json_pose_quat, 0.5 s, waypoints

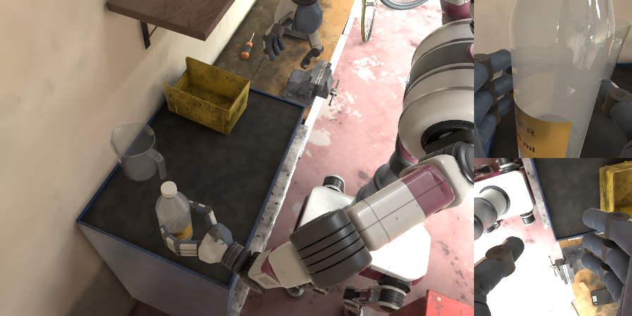R 441 99 397, 0 0 -100, 98 -18 0, 53, tips 0 -36 145, 23 35 146, 0 35 146, -23 35 146. L 565 460 113, 98 -17 0, -17 -98 0, 74, tips 0 48 145, 23 -43 147, 0 -43 147, -23 -43 147. Camera 326 771 957, 17 -53 -83, -92 -38 5
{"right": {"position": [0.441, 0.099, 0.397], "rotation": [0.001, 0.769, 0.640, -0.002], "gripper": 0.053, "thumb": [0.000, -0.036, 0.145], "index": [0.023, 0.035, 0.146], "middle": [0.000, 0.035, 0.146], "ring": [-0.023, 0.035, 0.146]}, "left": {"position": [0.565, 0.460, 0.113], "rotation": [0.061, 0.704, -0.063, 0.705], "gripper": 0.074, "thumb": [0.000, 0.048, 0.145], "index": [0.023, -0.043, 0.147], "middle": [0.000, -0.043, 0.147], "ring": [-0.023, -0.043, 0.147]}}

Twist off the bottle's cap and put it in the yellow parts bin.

{"right": {"position": [0.451, 0.110, 0.385], "rotation": [0.000, 0.863, 0.505, -0.002], "gripper": 0.054}, "left": {"rotation": [0.061, 0.705, -0.062, 0.704], "gripper": 0.056, "thumb": [0.000, 0.033, 0.144], "index": [0.023, -0.034, 0.146], "middle": [0.000, -0.034, 0.146], "ring": [-0.023, -0.036, 0.146]}}
